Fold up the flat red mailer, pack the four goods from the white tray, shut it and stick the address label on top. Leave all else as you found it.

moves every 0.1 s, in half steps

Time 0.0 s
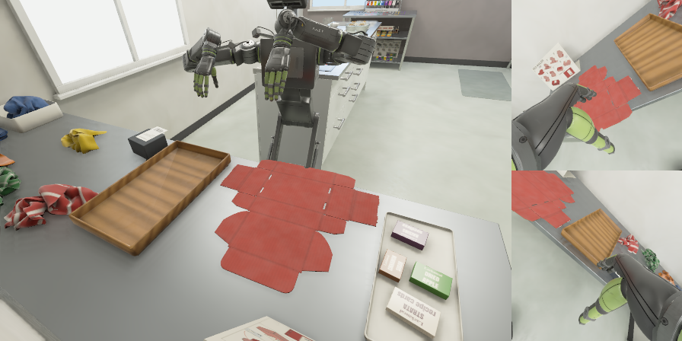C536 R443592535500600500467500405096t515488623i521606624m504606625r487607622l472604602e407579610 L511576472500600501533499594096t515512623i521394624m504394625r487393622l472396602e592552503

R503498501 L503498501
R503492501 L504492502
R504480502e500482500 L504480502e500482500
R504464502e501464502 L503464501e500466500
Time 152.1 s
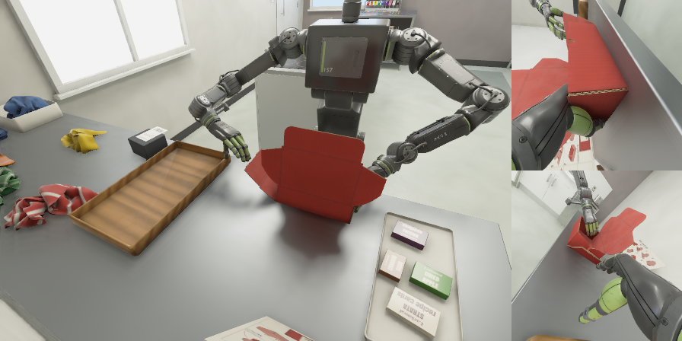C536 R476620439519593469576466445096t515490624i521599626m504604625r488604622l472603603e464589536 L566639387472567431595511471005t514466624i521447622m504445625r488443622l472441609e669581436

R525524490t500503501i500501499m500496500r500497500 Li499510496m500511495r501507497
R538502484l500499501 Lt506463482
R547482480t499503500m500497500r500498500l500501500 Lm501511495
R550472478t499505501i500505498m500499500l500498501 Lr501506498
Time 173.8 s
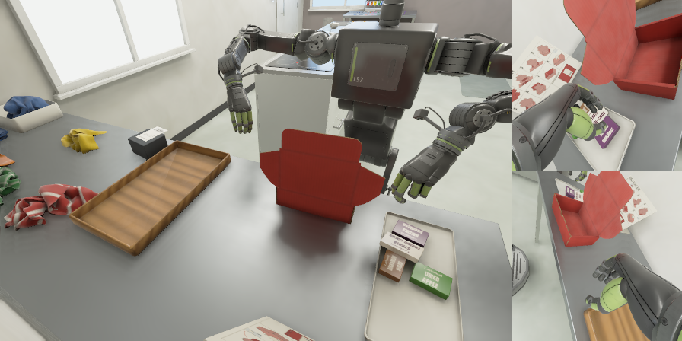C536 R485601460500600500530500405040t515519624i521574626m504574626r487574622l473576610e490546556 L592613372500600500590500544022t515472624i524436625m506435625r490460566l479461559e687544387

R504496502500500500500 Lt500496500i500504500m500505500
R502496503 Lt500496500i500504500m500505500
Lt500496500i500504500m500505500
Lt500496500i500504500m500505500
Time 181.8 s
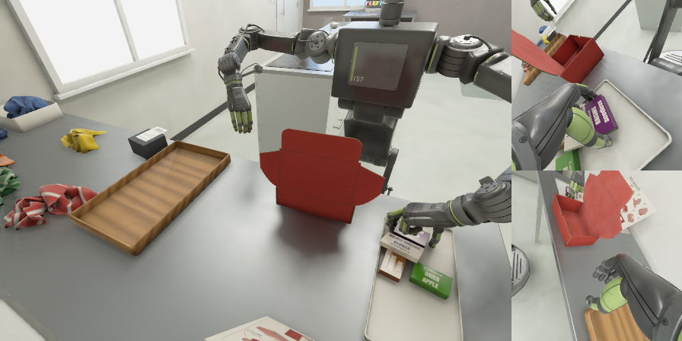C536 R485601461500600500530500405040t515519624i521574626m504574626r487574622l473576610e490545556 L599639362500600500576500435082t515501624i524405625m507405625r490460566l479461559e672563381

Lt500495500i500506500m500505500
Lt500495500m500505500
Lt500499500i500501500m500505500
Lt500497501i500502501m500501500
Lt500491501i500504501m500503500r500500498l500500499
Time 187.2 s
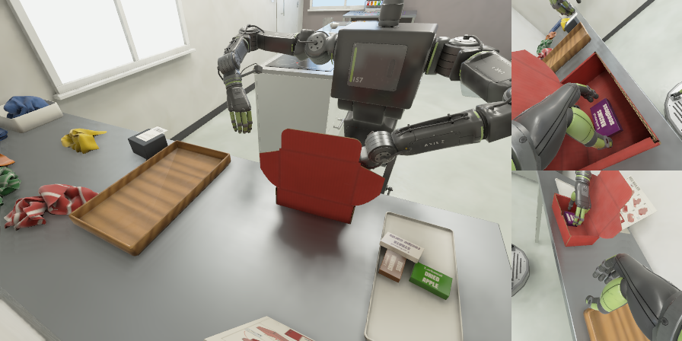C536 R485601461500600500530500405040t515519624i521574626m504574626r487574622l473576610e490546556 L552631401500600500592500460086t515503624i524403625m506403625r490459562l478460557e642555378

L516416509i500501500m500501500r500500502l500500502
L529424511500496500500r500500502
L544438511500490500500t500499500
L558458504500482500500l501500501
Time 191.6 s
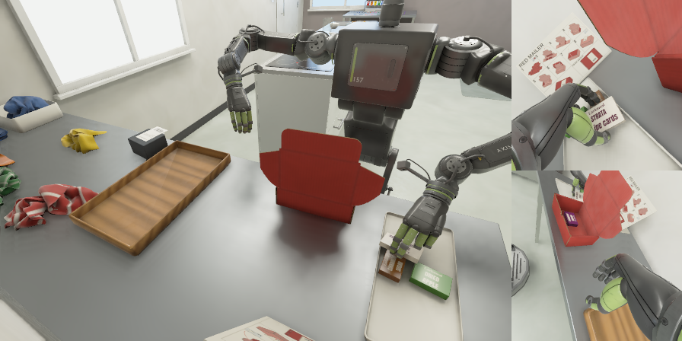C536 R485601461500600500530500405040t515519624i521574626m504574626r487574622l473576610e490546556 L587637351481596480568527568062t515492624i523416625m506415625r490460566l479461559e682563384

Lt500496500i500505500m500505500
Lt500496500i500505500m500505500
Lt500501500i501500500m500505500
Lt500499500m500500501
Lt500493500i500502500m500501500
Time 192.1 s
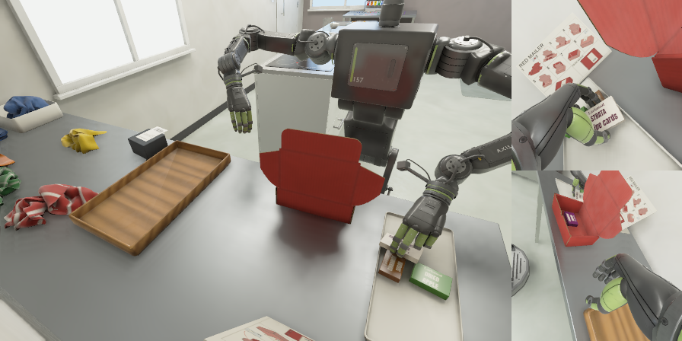C536 R485601461500600500530500405040t515519624i521574626m504574626r487574622l473576610e490546556 L587637351481596480568527568057t515491624i524419625m506420626r490460566l479461559e682563384

Lt501487499i499506500m500504499r500500497l500500498
Lt501484499i499508500m500507498l501500497
L503494501r500500497
L503476501t501484498i499509499m500508498r500500497l501499497
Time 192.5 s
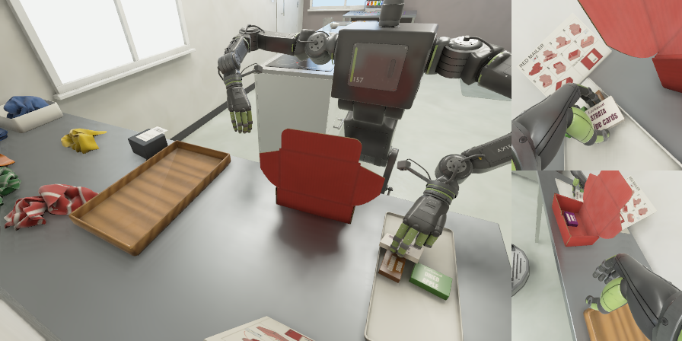C536 R485601461500600500530500405040t515519624i521574626m504574626r487574622l473576610e490546556 L587636351481596480568527568054t515489625i524420626m506420625r490460563l479461557e682563385

L503454501502500499500r500500497
L501442502504500495500l500500498
L502436503509500492500r500500497l500500498
L503434508511502488500
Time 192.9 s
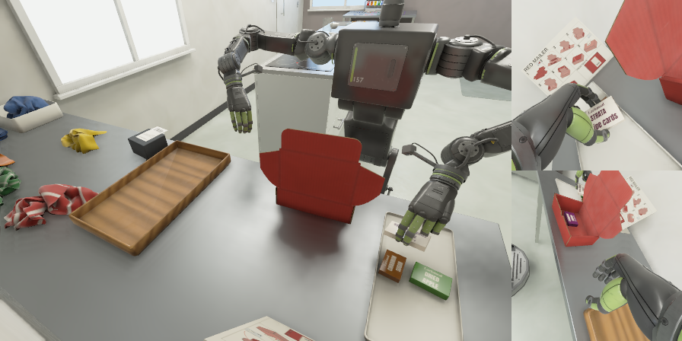C536 R485601461500600500530500405040t515519624i521574626m504574626r487574622l473576610e490546556 L587623352485598485569521570053t515489624i524420626m506421625r490460559l479460554e683555384

L504438517513508484500r500499497l500499498e493438497
L507450536512514485500
R501498502 L510462554509520489500
L515478572506526491500t500484499i500508499r499499499l500499499
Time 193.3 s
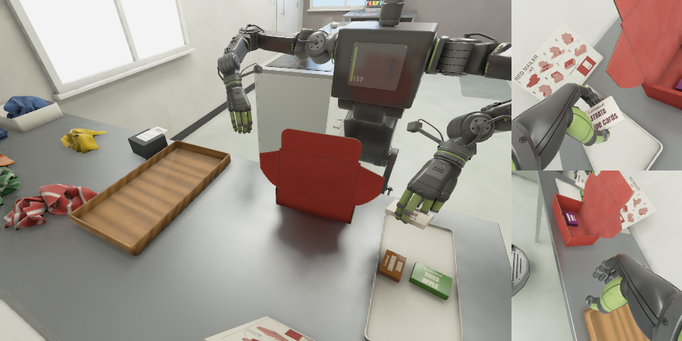C536 R485601461500600500530500405040t515519624i521574626m504574626r487574622l473576610e490545556 L589613361493600494578509562053t515489624i524420626m506421625r490459557l479460552e684545385

L518488584504532495500
L520494590502534496500
L518496591501534497500t501484498r500499499l500499499e526492514
L515498589501536497500
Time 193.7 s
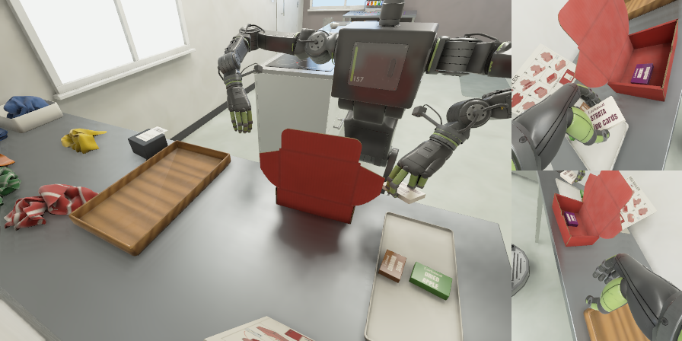C536 R485601461500600500530500405040t515519624i521574626m504574626r487574622l473576610e490545556 L592612381495600496592506539053t514489625i524421625m507421625r490458556l478458551e690544388

L508496586501536497500
L491496576502534496500
L473498567503532498500
L448498552502530499500
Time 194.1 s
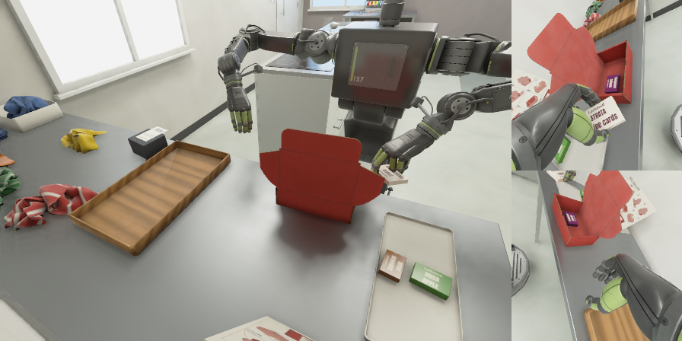C536 R485601461500600500530500405040t515519624i521574626m504574626r487574622l473576610e490546556 L588612397496600498599504515053t515489624i524421625m507421625r490458556l478458551e687543387

L429498541501530497500e408476464
L414498534501530497500e390472466
L408498528501528497500e384476475
L405496528502530499500e383480485
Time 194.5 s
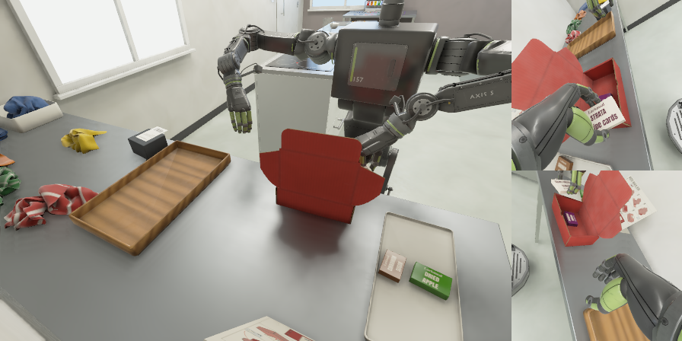C536 R485601461500600500530500405040t515519624i521574626m504574626r487574622l473576610e490546556 L568612404499600499600501491053t515489624i524421625m507421625r490458556l478458551e664537380

L406496530500530500500e387486494
L407496527500528500500
L407498527501528497500
L407498527499528498500t503484498m499508499r500499500
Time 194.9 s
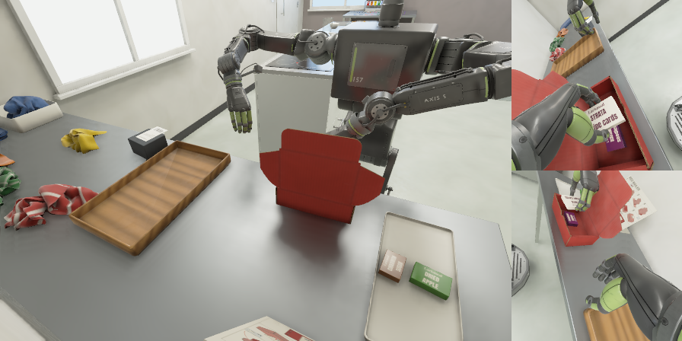C536 R485601461500600500530500405040t515519624i521574626m504574626r487574622l473576610e490546556 L546612410500600500595499469053t515489624i524421625m507421625r490458556l478458551e639536379

L413498525500526500500
L448496516501518502500
L486496505
hold
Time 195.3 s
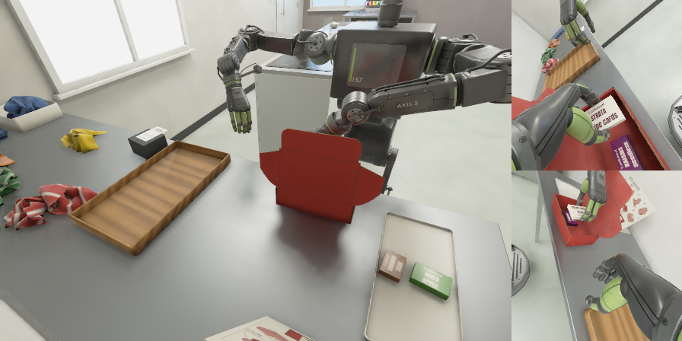C536 R485601461500600500530500405040t515519624i521574626m504574626r487574622l473576610e490546556 L536612413500600500591500459053t516489624i524420625m506421625r490457556l478458551e627542381

L507498500t500484498
hold
hold
L488528489e485516503
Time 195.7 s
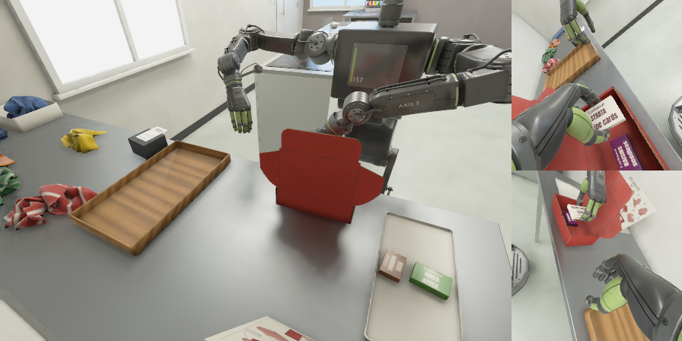C536 R485601461500600500530500405040t515519624i521574626m504574626r487574622l473576610e490546556 L536612412500600500592500460053t516489624i524420625m506421626r490457556l478458551e628542381

L477560477500498500500
L482572481t500485498m500507498
L492572488
L499568496
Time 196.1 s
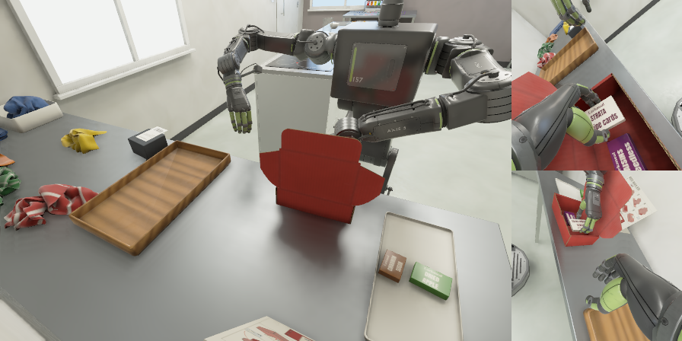C536 R485601461500600500530500405040t515519624i521574626m504574626r487574622l473576610e490546556 L532629409500600500592500460053t515489624i524421625m506421625r490457556l478458551e623552382

L503562501e487538506
L501548502e486528507
L503536501t500489499i499505499m500505499e492522506
L503518501t500496500i500502500m500502500
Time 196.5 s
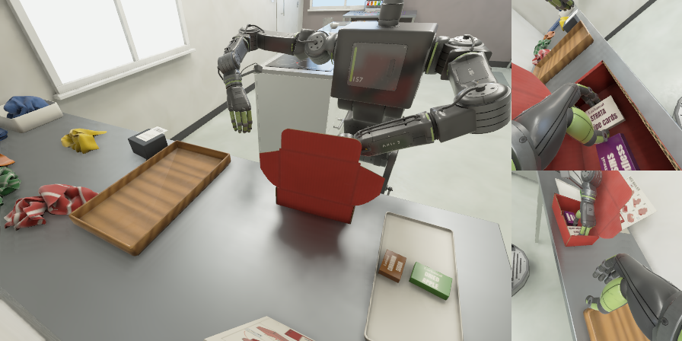C536 R485601461500600500530500405040t515519624i521574626m504574626r487574622l473576610e490545556 L532639409500600500592500460054t515489624i524421625m506421625r490457556l478458551e621559383

Lt500501500i500499500m500499500
Lt500503500i500497500m500497500
L503498501t500505500i500495500m500495500
Lt500504500m500495500
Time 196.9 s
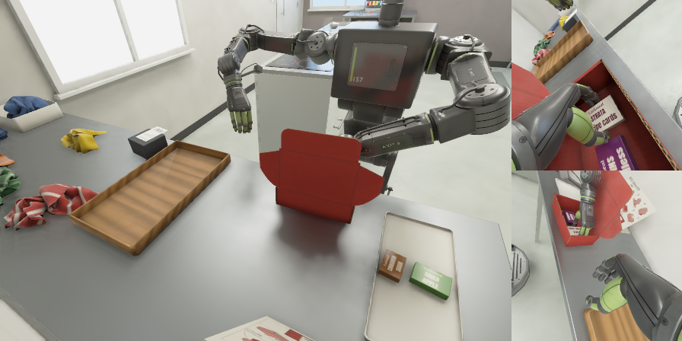C536 R485601461500600500530500405040t515519624i521574626m504574626r487574622l473576610e490545556 L532640409500600500592500460061t515493624i524417625m506419625r490457556l478458551e621559383

hold
Lm500496500
L503492501
L504460502t500499500m500497500
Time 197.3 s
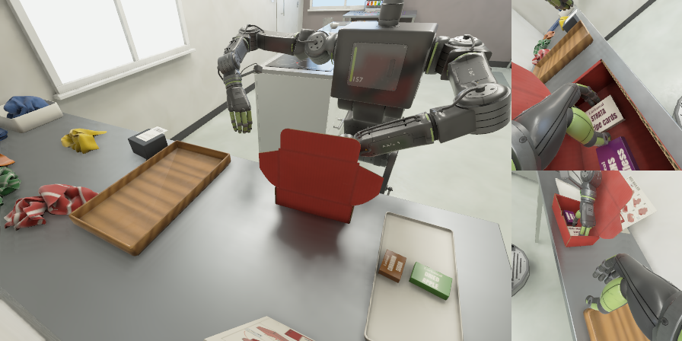C536 R485601461500600500530500405040t515519624i521574626m504574626r487574622l473576610e490545556 L532638409500600500592500460065t515495624i524415625m506415625r490457556l478458551e621559383

L504424502
Re499504498 L509410503e514444493
L520412508i500499500r500501502l500501501e522442493
L537424509500494500500t500499500r500500504l501502505e533442492
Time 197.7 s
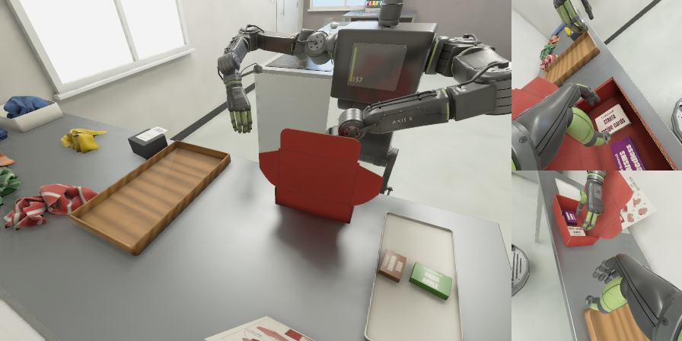C536 R485601461500600500530500405040t515519624i521574626m504574626r487574622l473576610e490545556 L535619410500600500592500461065t515494624i524415625m506414625r490458557l478458551e625547382

L554438505500488500500r500501504l500502504e549442491
L575460490502482499500r500502507l501502506e568446490
L591478477502474499500t500499500e581458491
L597490468500470500500l501501504e592472493
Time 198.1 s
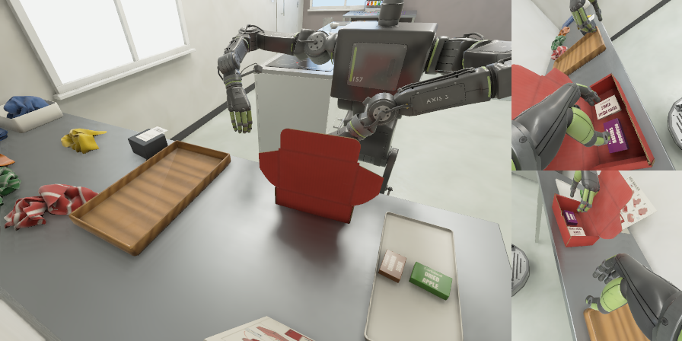C536 R485601461500600500530500405040t515519624i521574626m504574626r487574622l473576610e490545556 L552612407500600500597500477064t515493624i524414625m506414625r490460564l479461558e640536379

L601496463500468500500i500499500r500500502e600486498
L601500460502466499500e606498503
L601500460502464499500r500500501e606508510
L598498460500464500500e609512518
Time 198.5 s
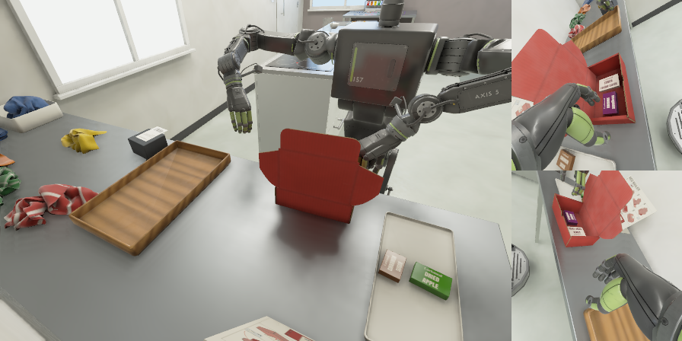C536 R485601461500600500530500405040t515519624i521574626m504574626r487574622l473576610e490546556 L574612398499600500600501503065t515493624i524414625m506414625r490460566l479461559e664535380

L597498458500466500500
L586500449499468498500
L569502438499468498500
L547504423502466499500e552524520
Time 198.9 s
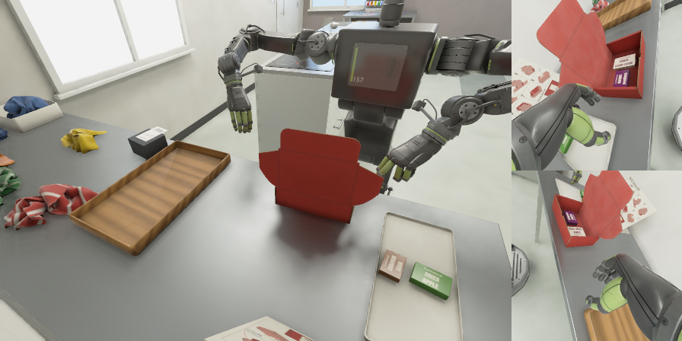C536 R485601461500600500530500405040t515519624i521574626m504574626r487574622l473576610e490546556 L591612385499600500596501529065t515493624i524414625m506414625r490460566l479461559e686539387

L525504408502466499500t500501500m500499500e520520508
L512504400499468498500
L507504396499468498500
L503502394500466500500
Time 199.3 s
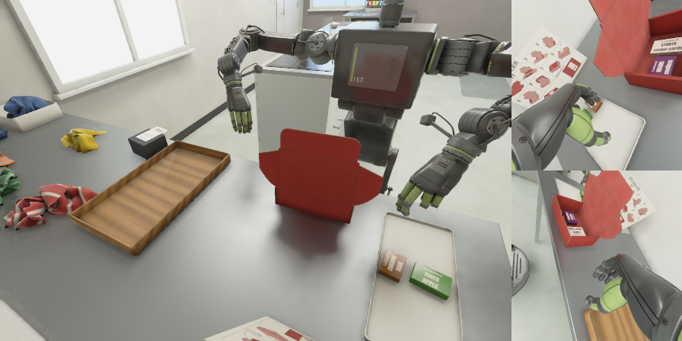C536 R485601461500600500530500405040t515519624i521574626m504574626r487574622l473576610e490546556 L594614362500600501585499552066t515493624i524414625m506413625r490460566l479461559e688542387

L503504394498466501500i500499500
L506504395498466501500e468496485
L505506397498466501500
L503514408497470499500
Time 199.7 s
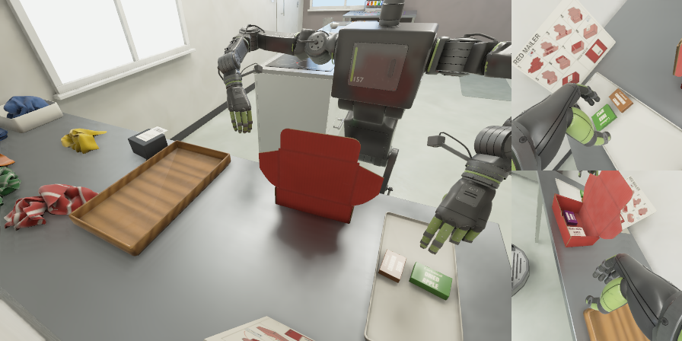C536 R485601461500600500530500405040t515519624i521574626m504574626r487574622l473576610e490546556 L595616339500600501569500572066t515494624i524413625m506413625r490460566l479461559e681542384

L503526423499476498500
L501544448498484501500
L501558473498492501500
L502540489
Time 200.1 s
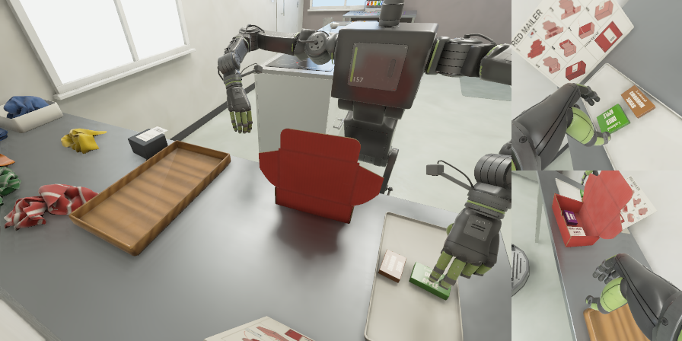C536 R485601461500600500530500405040t515519624i521574626m504574626r487574622l473576610e490546556 L595626329500600501561499579066t515494624i524413625m506413625r490460566l479461559e674547381

hold
hold
L502498503
L502502503
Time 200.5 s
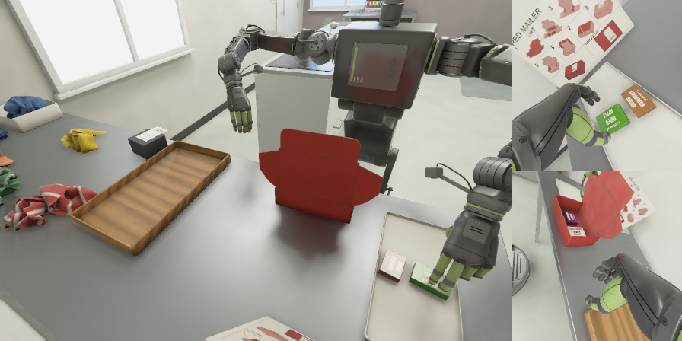C536 R485601461500600500530500405040t515519624i521574626m504574626r487574622l473576610e490545556 L595627329500600500562500579066t515494624i524413625m506413625r490460566l479461559e673548381

L501518502e488502496
L500536500
L500538500
L501536502
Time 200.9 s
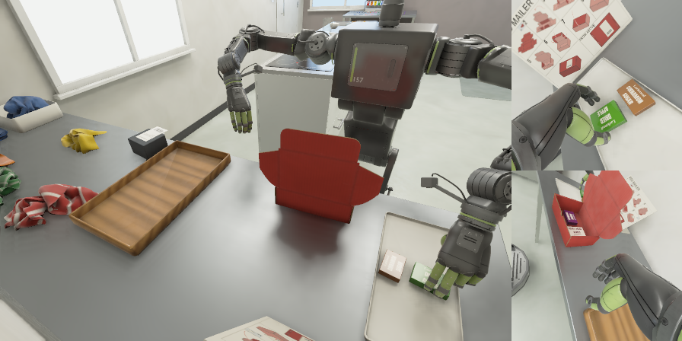C536 R485601461500600500530500405040t515519624i521574626m504574626r487574622l473576610e490546556 L595634329500600500562500579066t515494624i524413625m506413625r490460566l479461559e671550380

L501532502
L501528502
L501516502
hold
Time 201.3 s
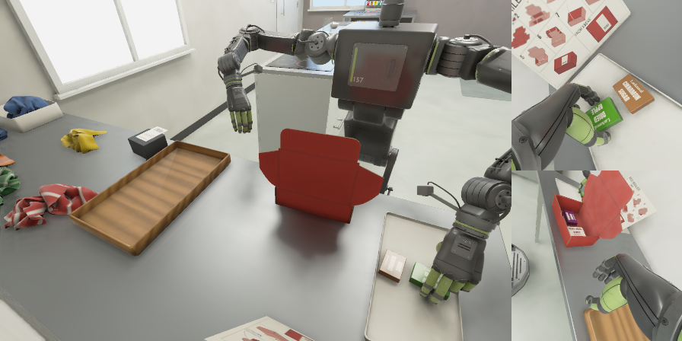C536 R485601461500600500530500405040t515519624i521574626m504574626r487574622l473576610e490546556 L595639329500600500562500579066t515494624i524413625m506413625r490460566l479461559e669553380

hold
Lt500494500i499505500m500505500
hold
Li500505500m500505500
Lt500495500i500505500m500505500
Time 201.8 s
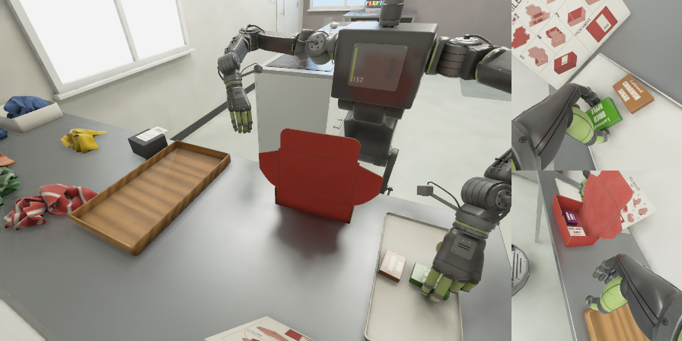C536 R485601461500600500530500405040t515519624i521574626m504574626r487574622l473576610e490546556 L595639329500600500562500579056t515489624i523417625m506417625r490460566l479461559e669553380

Lt500496500i500505500m500505500
Lt500496500i500505500m500505500
Lt500501500i500505500m500505500
Lt500498500i500501500m500501500
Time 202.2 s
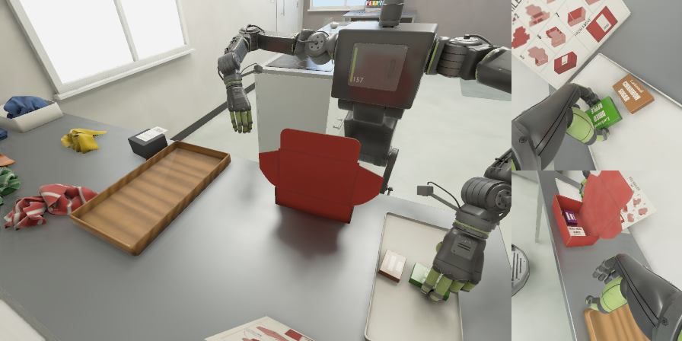C536 R485601461500600500530500405040t515519624i521574626m504574626r487574622l473576610e490546556 L595639329500600500562500579050t515487624i524422625m506422625r490460566l479461559e669553380

Lt500492499i500502499m500502499r500500499l500499499
Lt501485498i500503499m500503499r500500497l501500497
L503494501i499505499m500504499
L503470501t501486499i499507500m500507499r500500497l501500497
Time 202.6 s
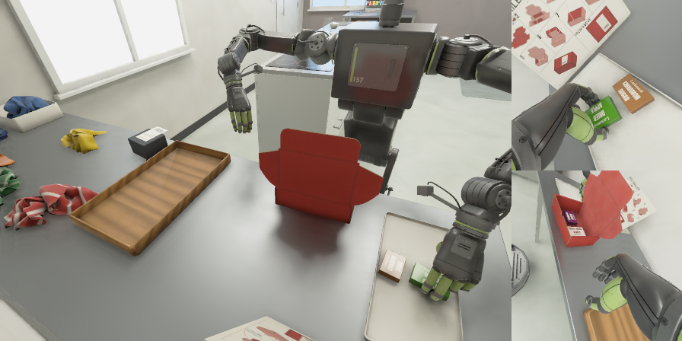C536 R485601461500600500530500405040t515519624i521574626m504574626r487574622l473576610e490546556 L595639329500600500562500579048t515484624i524422625m506422625r490460563l479461557e670553380

L502444503t501488499i499508500r500500497l501500497
L502428503500502500500e512462504
L501424509r500500497l500500498
L501428519500506500500
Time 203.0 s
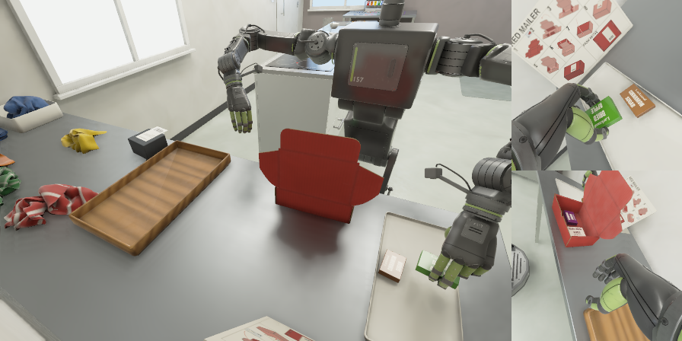C536 R485601461500600500530500405040t515519624i521574626m504574626r487574622l473576610e490545556 L595625329500600500562500578047t515484624i523423626m506423625r490460560l479461554e673546381

L502436532500510500500t501487498r500499497l500499498
L501452555500516500500
L498468576500522500500
L497482589500528500500r499499498l500499499e528490513
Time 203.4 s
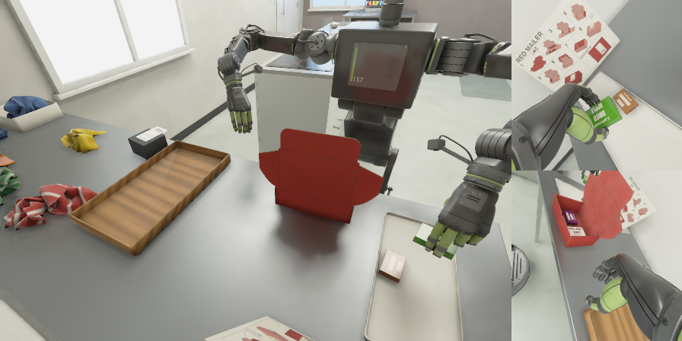C536 R485601461500600500530500405040t515519624i521574626m504574626r487574622l473576610e490545556 L595614341500600500571500570047t515484624i523423626m506423625r491459558l479460552e681542384

L498490598500530500500e532492515
L499494602503532501500e529496514
L499496602502532499500
L496494602500532500500t500487498r500498499l500499499
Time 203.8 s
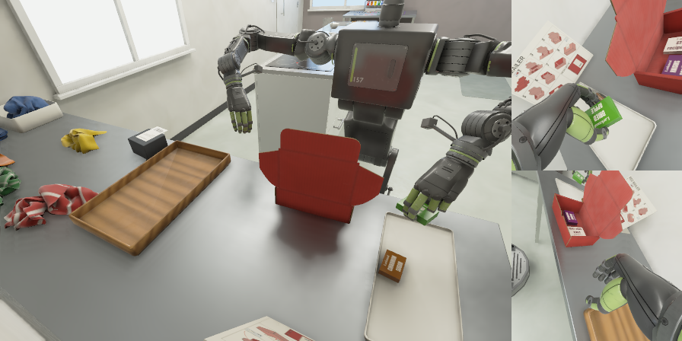C536 R485601461500600500530500405040t515519624i521574626m504574626r487574622l473576610e490546556 L594613363500600500586500551047t515484624i523423626m506423625r490458557l479459552e687541387

L496494602500532500500
L493496597502532499500
L486496589502532499500
L474496573501532502500e475488488
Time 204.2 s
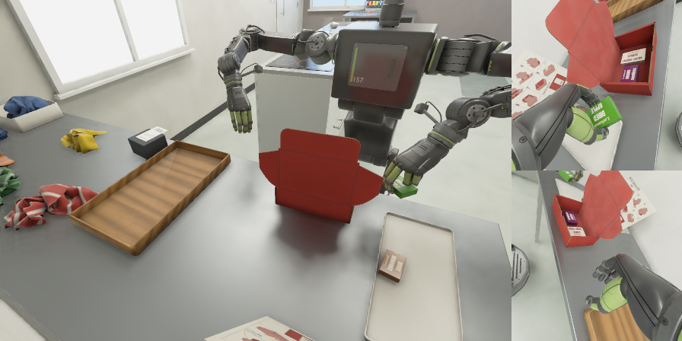C536 R485601461500600500530500405040t515519624i521574626m504574626r487574622l473576610e490546556 L591612384500600499596500529047t515484624i523423626m506422625r490457556l478458551e688542387

L464498558501534502500
L454498543502536499500
L446498534502536499500
L440498529500536500500
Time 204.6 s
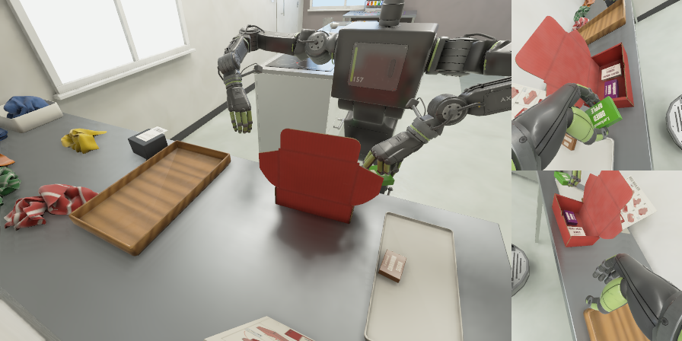C536 R485601461500600500530500405040t515519624i521574626m504574626r487574622l473576610e490546556 L581612394501600500600499502047t515484624i523423626m506422625r490457556l478458551e676538382

L439498527501536502500
L440496526501534502500e423490487
L442498525500534500500e427496489
L440498526498536501500
